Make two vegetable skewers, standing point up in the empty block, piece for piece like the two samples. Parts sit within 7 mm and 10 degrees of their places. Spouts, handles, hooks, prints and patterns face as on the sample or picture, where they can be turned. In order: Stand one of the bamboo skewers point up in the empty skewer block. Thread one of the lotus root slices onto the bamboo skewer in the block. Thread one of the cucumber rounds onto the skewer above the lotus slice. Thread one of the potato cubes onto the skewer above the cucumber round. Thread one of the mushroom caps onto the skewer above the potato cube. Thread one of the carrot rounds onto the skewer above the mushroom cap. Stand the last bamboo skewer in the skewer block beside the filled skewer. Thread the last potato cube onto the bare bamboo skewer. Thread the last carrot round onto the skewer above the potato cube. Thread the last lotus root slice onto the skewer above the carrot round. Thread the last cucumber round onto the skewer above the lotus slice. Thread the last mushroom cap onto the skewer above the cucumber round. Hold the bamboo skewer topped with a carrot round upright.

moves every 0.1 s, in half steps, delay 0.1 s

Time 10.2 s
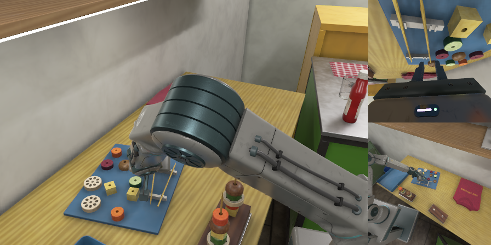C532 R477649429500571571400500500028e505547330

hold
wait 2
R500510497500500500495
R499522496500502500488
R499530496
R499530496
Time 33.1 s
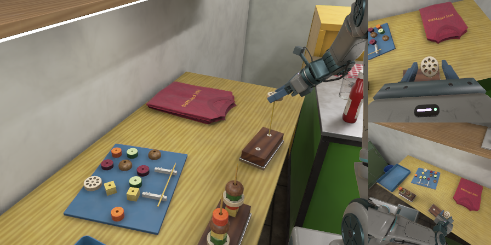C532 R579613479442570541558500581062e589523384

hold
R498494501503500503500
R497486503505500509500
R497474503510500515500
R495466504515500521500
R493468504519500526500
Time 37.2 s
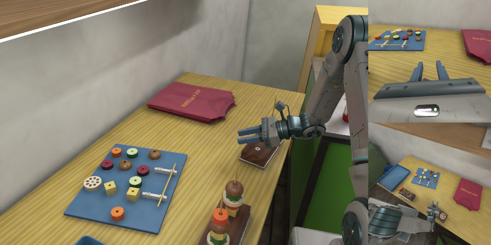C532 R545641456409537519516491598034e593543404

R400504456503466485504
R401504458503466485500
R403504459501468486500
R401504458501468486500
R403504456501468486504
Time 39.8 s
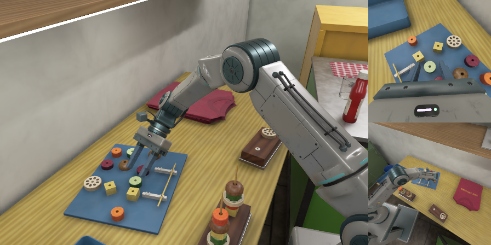C532 R464648421451571449427500569049e534553395

R492548491
R497530497500502500497
R500512500
R501504502500500500497
hold
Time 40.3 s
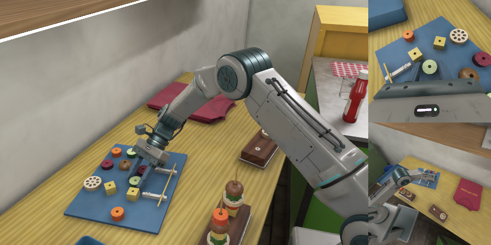C532 R462657419451570449428500569040e532559397

R500500500500500500497
hold
R500500500500500500497
R500498500
R500486500500500500497
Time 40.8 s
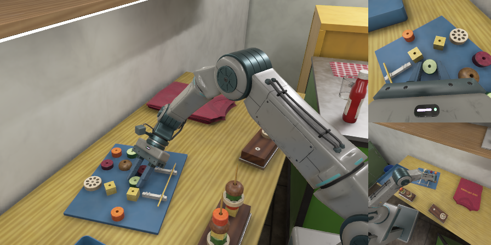C532 R462657419451570449428500569036e532559397

R503472500
R518452506500506500497
R539438515500514500497
R565442524500522500497
R583458530500528500497
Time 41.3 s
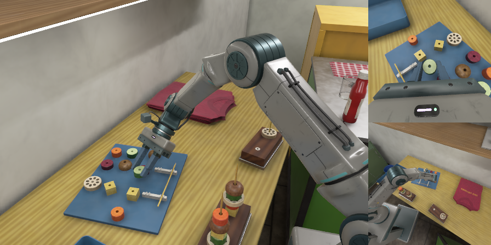C532 R470645422446571454435500576035e539547394

R591464533500532500497
R592464535500532500497
R592466535499532498497
R592468535499532498497
R595466535500532500497
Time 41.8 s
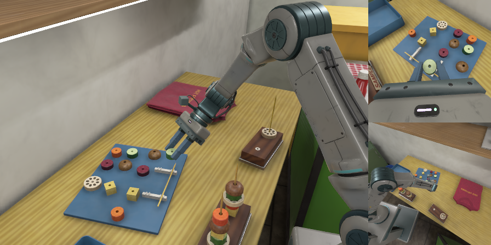C532 R493636431436571470458500591034e553535390

R595464535500532500497
R593466536500530500497
R592466535500530500497
R595466535499532498497
R595466535499532498497
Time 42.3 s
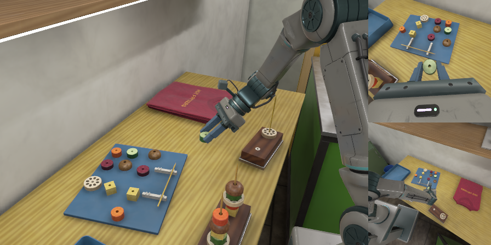C532 R522626441429570493490500600034e569523382

R596466536500532500497
R596466537500532500497
R595466535500532500497
R593466536500532500497
R596466537500532500497
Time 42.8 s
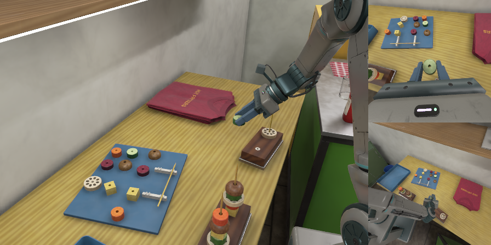C532 R546617450430570513518500598034e576519377

R599466537502532499497
R598466535499532498497
R595466535500532500497
R591468533500530500497
R583472530500526500497
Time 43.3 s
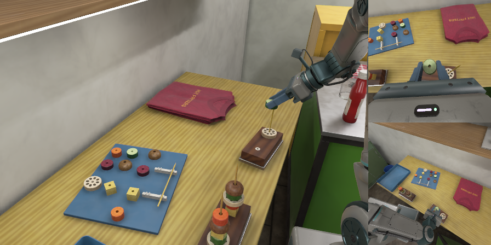C532 R572608459437570533547500589034e583516373

R561480522500520500497
R537488513500512500497
R516492507502506499497
R504498502502502499497
R499500498500500500497
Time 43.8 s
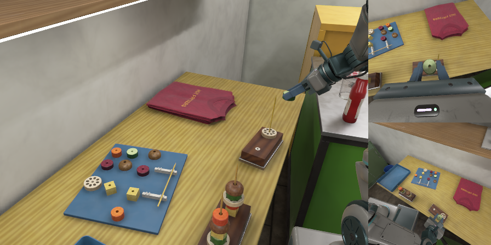C532 R584604463442571541558500582034e586516372

R497500500500500500497
R500500500500500500497
R500500500500500500497
R500500500500500500497
R500500500500500500497
R500500500500500500497
R500500500500500500497
R498500501500500500497
R496500511500500500497
R489502525500500500497
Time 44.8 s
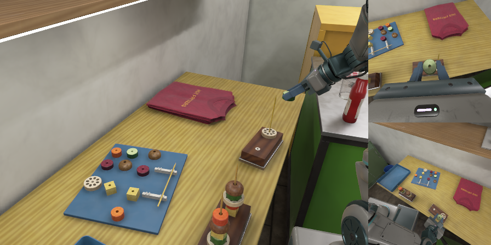C532 R584604464442571541558500581034e585516373

R482506544500500500497
R480506556500500500497
R484506550500500500497
R489504533500500500497
R493506516
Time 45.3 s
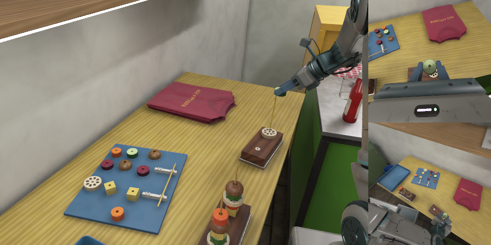C532 R580605475442571541558500582034e584520380

R495512507
R497516503
R497520503
R498530501500500500497
R502538499500500500497
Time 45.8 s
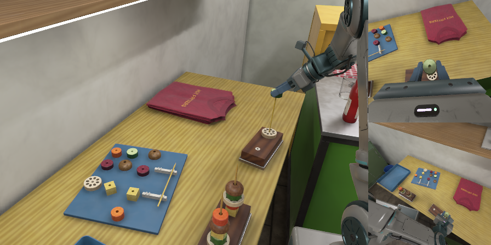C532 R579609477442571541558500582034e584523384

R505536496
hold
R499518498497500497497
R499516498497500497497
hold
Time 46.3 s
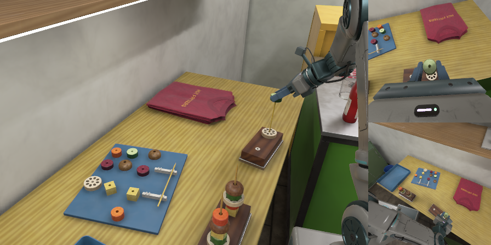C532 R579613477442570542558499582034e584524385

hold
hold
R497514500499500498514
hold
hold
hold
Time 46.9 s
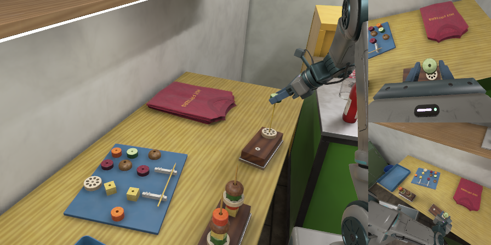C532 R579615477442570541558500582048e584524386

R502496499
R501490502501500504500
R498482501505500509500
R497466500511500517500
R494454500517500523500
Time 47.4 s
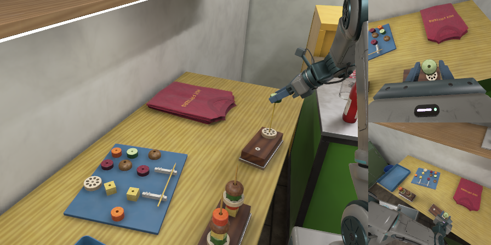C532 R579612477439567543558500582048e586523385

R497458503520500527500
R495472504521500532469
R497488505521500532500
R495494504523500530500
R496498501520500530500
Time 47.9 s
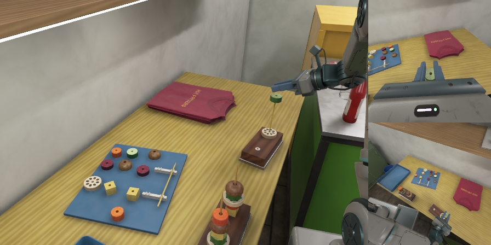C532 R578604478426542552558500582017e592524385

R497500503520500530500
R497506503520500530500
R497516503519500526500
R498544501511500517500
R500572500
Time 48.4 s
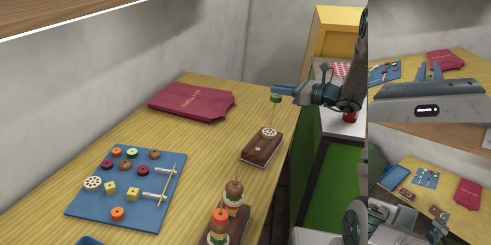C532 R576605479419510557558500582017e599532394

R500584500
R500600500
R501602502497502497500
R503600500
R502590499
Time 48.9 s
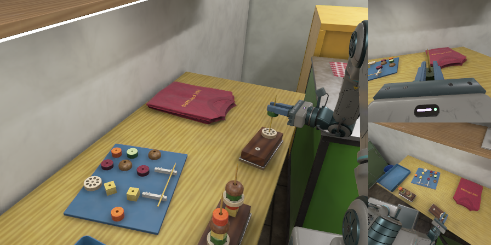C532 R577627479419505558558499581017e604550407

R500576500
R500558500
R503542500
R503526500
hold
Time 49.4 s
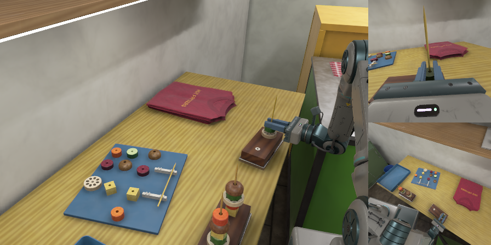C532 R577640479419505558558499581017e605558411

hold
R502500499
R506486495495500494500
R528472477490498485500
R536468459485496479500
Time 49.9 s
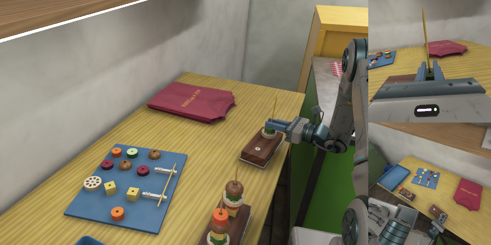C532 R579637477419512557558500582017e605553408

R493482451489490478500
R435498451493482480503
R402506452496478483500
R396506454498476486500
R394508456498476488500
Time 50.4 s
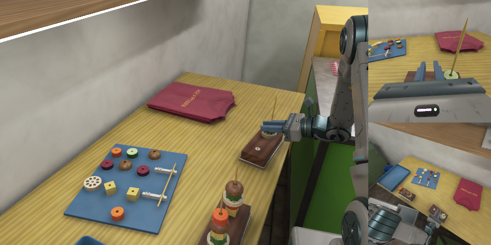C532 R567636465416528545546496589020e596542403

R394510456498476488504
R396508454500476487500
R397508456500478487500
R397510456498478486500
R397508456498476486503
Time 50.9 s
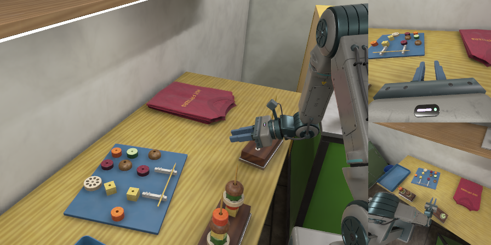C532 R538638453412539526526493596024e582537400

R397508456500476487500
R397508456498478488500
R397508456498478488500
R399508455500478487503
R399508455498478486500
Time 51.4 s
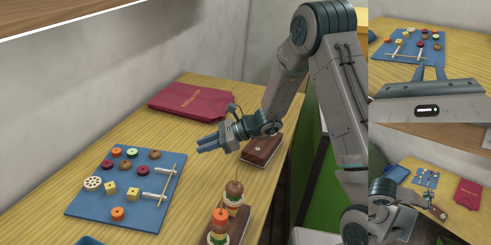C532 R510640441413550507503492600030e567534395

R400508456498478486500
R400508456500478487500
R400508456500476487504
R400508456500476487500
R401508458500478487500
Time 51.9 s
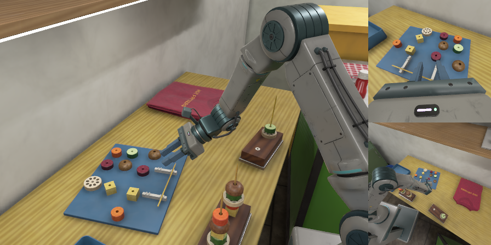C532 R479643428422561486478494597034e548536389

R400508456498478488500
R401508458498478488503
R405508459500480487500
R417506463499482490500
R440504472499486493500
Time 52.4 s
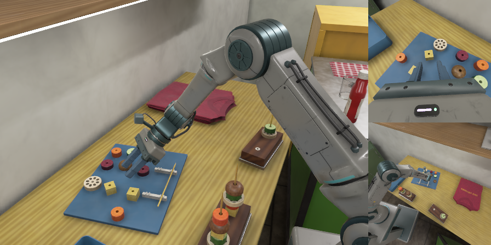C532 R455645418433569472461499592037e535542386

R464502486500492494500
R484500493
hold
hold
hold
hold
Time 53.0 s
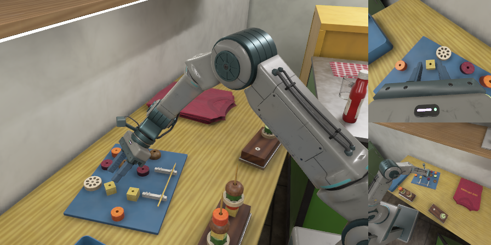C532 R448645415437571469456500590037e528545383

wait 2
R492510496
R484522493
R479540491
R481552493
R489546496
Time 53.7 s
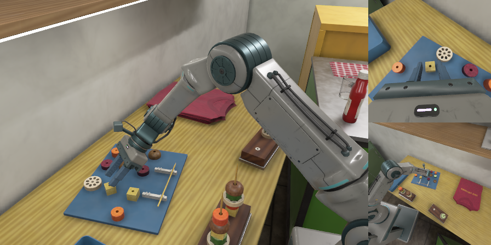C532 R445650414437571469456500590037e526549384

R497530500
R501514502
hold
hold
R502500499500500500485
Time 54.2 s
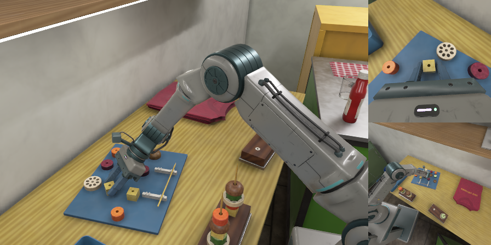C532 R444657413437571469456500590037e524554386

hold
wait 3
R499500498500500500490
hold
hold
hold
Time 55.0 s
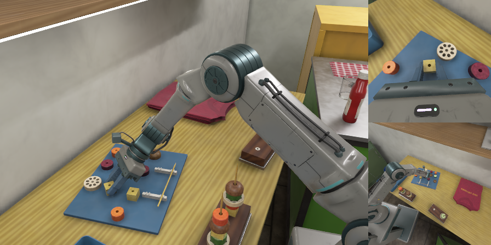C532 R444657413437571469456500590028e524554386

R500486500
R504470502
R521450509500504500500
R540438516500508500500
R569444526500514500500
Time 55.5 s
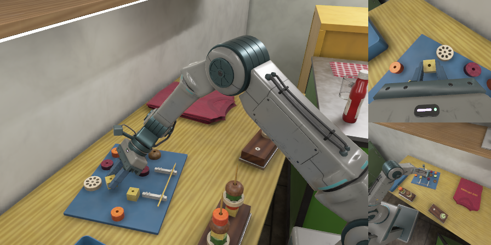C532 R448648415436571471459500591028e528546384

R588460533500520500500
R596468537500522500500
R596468537499522498500
R596468536499522498500
R596470536500522500500
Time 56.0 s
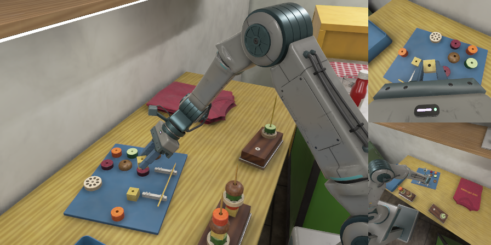C532 R471639423432571483476500597028e541534382

R596470536500522500500
R596468536500522500500
R596468536500522500500
R598468535500522500500
R596470536500522500500
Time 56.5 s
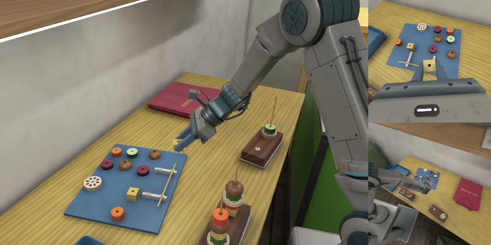C532 R500629434429571500499500600028e558523377

R596470536500522500500
R598468538499522498500
R599468537499522498500
R598470535500522500500
R596470537500522500500
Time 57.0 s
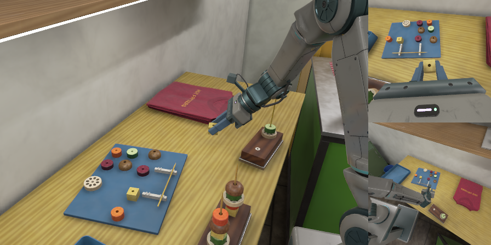C532 R525622443431571513518500598028e567518374

R598468538500522500500
R598468538500522500500
R599468537500522500500
R599468537500522500500
R599468537500522500500
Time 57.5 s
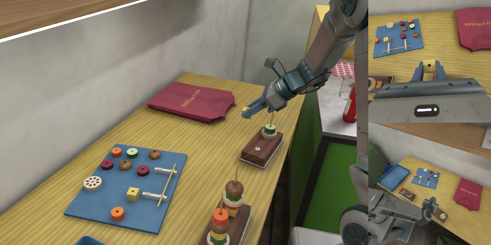C532 R555612454435571528540500591028e577515371

R598470538502522499500
R592472535502522499500
R584474531500520500500
R562480521500514500500
R537488513500508500500
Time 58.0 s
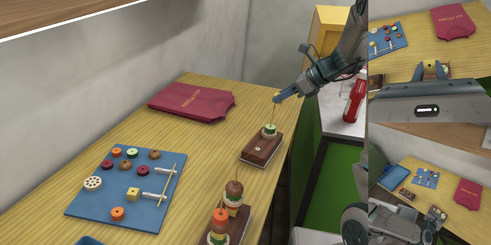C532 R577605462441571539556500583028e581515371

R516494507
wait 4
R500500500
hold
hold
R499502511
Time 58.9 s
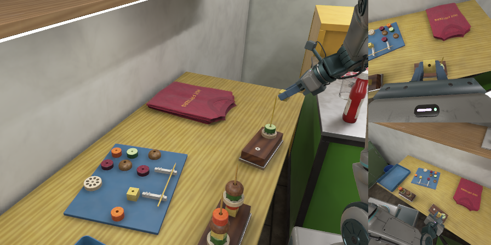C532 R580604463442571541558500582028e582515372

R498502528
R497506549
R498506562
R498506554
R498504535
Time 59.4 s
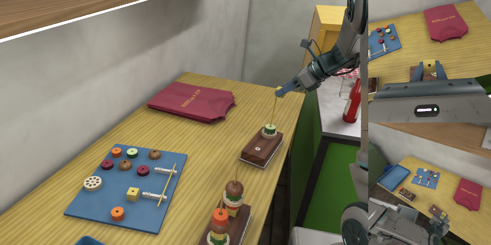C532 R580605472442571540557500582028e581520380

R499506517
R500512506
R497518503
R497520503
R500532500500502500500
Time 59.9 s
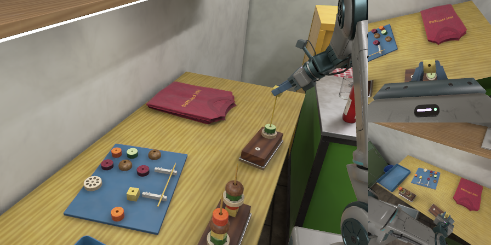C532 R579609478442571541557500582028e581523385

R502548499
R500568497
R500582497
R500590497
R499590498
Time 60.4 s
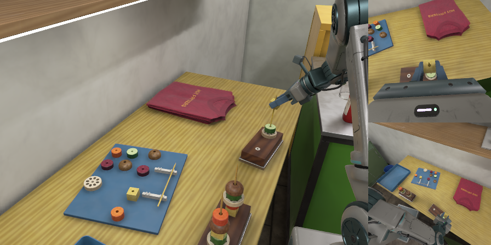C532 R579624477442570541558500581028e582530392

R500584500
R500572497
R502554499
R502540499
R502532499
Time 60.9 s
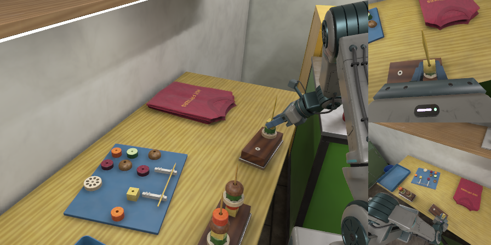C532 R579641477441570542558500582028e584537400

hold
hold
hold
R500522500497500497510
hold
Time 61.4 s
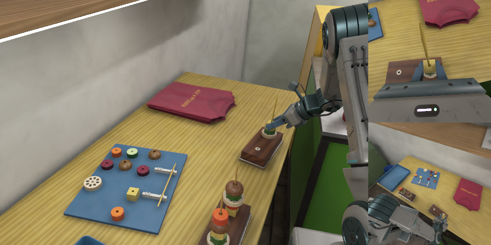C532 R579642477441569542558500582028e584537400

hold
hold
R498506501
R498496501
R498476501
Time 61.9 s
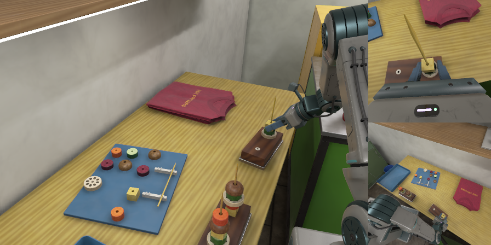C532 R579643477442570541558501581038e584538400

R498450501
R500444500
R500458500
R500476500
hold
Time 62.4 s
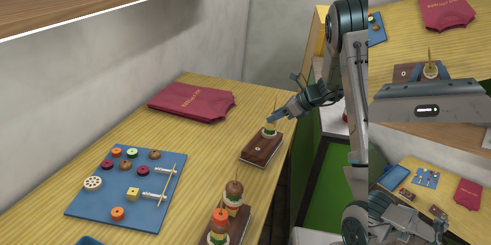C532 R579633477443571541558500581038e583532395

hold
R500500500500500500479
R500500500
hold
hold
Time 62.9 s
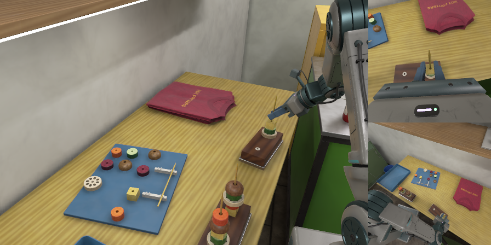C532 R579631477443571541558500581017e583532394

R500502500
R500508500
R500514500
R500524500
R500530500
R500524500
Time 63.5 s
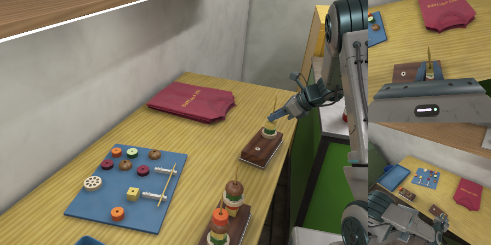C532 R579634477442571541558500582017e583533396

R502522499
R502522499
hold
hold
R497506500
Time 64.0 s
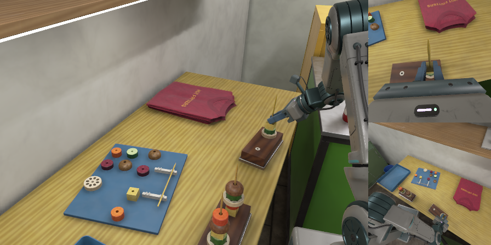C532 R579636477442569542558499581017e584534397

R502492496
R524476479
R540464458499498498510
R496480451500492500500
R430504460500486500509
